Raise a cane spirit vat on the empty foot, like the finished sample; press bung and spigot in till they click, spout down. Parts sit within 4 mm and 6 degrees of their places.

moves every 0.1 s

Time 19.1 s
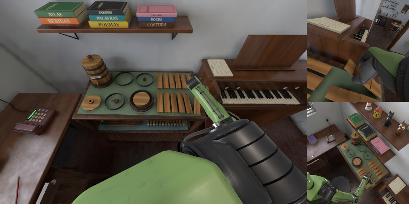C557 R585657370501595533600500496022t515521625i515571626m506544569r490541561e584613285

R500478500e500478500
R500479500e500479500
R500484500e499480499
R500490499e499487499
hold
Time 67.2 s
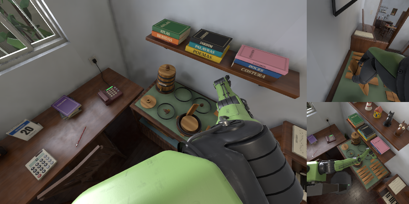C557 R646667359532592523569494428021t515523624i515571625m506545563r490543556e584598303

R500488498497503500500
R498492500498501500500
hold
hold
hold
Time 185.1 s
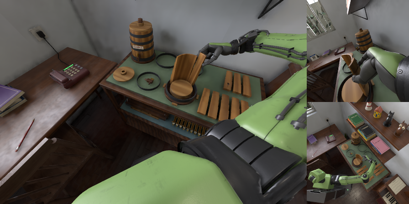C557 R562585366431558457445496583020t515523624i515571625m506545563r490543556e607537299

R499504500
R499502499500500499500
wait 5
Rt500509498i501491498
Rt501500500i500499500
Rt500498500i500502500
Rt500497500i500503500
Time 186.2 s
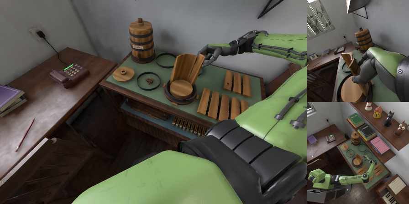C557 R562586365431558457445497583023t515521624i514572626m506545563r490543556e607537299

Rt500497500i500504500
Rt500493500i500507500m500499503r500499502
Rm500499507r500499505
Rm500498507r500499505
Rm500499507r500499506
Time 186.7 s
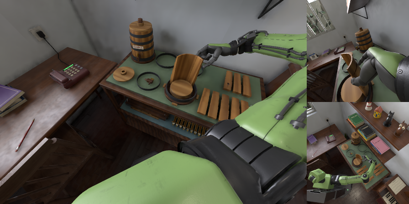C557 R562586365431558457445497583032t515514624i514580625m506544569r490542560e607537299

Rm500500505r500499505
Ri501500500r500499504
hold
Rm500500501
hold
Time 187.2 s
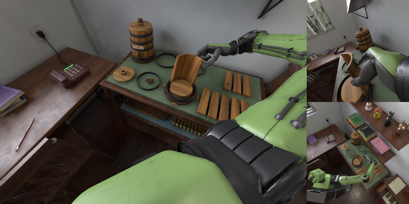C557 R562586365431558457445497583033t515514624i515580625m506544574r490541565e607537299

R502496502r500500501
R507490506501502499500
R513494504503501499500
R517509497505498499500
R519524488507495500500
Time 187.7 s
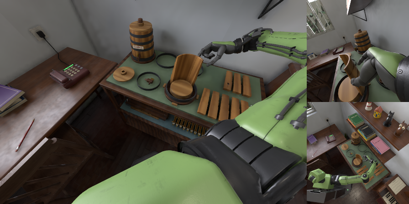C557 R567586366432561459445494583033t515514624i515580625m506543574r490541566e607538299

R519535479508493502500
R515537470508490504500
R509534463507488506500
R504529458505486508500
R502525455504486510500
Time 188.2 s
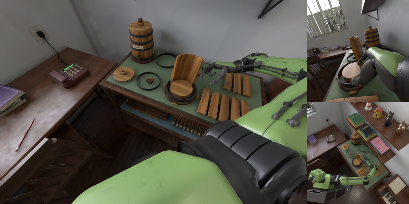C557 R574604349434560455431477569033t515514624i515580625m506543574r490541566e611550294

R503522457505488510500
R504520460506490510500
R505518468506493508500
R505516478506497505500
R504511487504499502500
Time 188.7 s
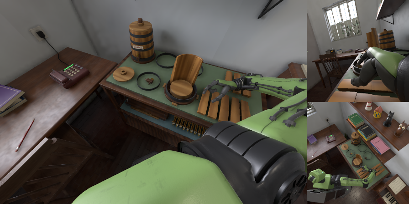C557 R576615330432555451427459554033t515514624i515580625m506543574r490541566e614559287

R502504495502500501500
hold
hold
hold
R500497499e500496500
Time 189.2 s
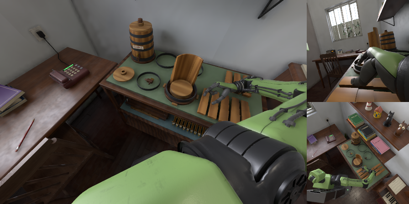C557 R577616329432555452427457554033t515514624i515580625m506543574r490541566e614560286

R500492499e500491500
R500487499e500486500
R499482500e500482501
R499477500e500479501
R499473500e500477502
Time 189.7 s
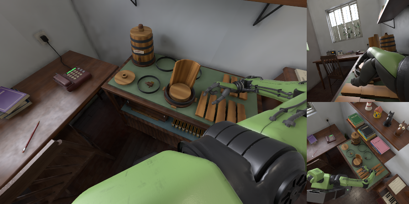C557 R577616329432555452427457554033t515514624i515580625m506543574r490541566e614561286

R500473499e500477502
R500475499e500477501
R499477499e500478501
R499476498e500478501
R500476498e500478501
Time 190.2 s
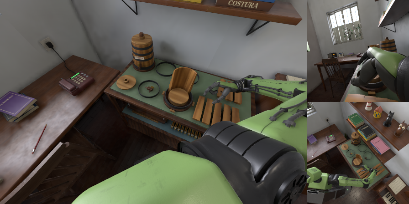C557 R577615329432555451427457553033t515514624i515580625m506543574r490541566e614561287

R500477499e500478500
R499476499e500478501
R499476498e500478501
R499477498e500478500
R499478498e500478500
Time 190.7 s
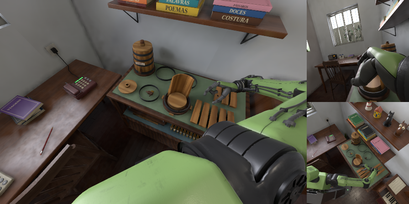C557 R577615329432555451427457553033t515514624i515580625m506543574r490541566e614561287

R499476499e500478501
R500476499e500478501
R500477499e500478501
R499478498e500478500
R499480498e500478500
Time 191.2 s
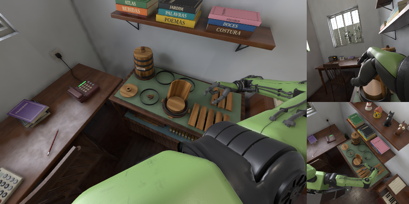C557 R577616329432555451427457553033t515514624i515580625m506543574r490541566e614561287

R499485499e500481499
R500491500e500488500
R500496500
hold
hold
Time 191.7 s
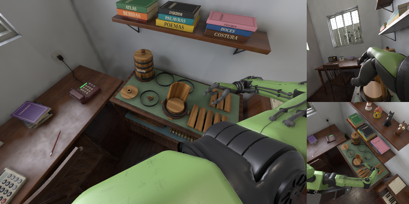C557 R577617329432555452427457554033t515514624i515580625m506543574r490541566e614560286

hold
hold
B500500502
B500500511
B500500528
B500500544
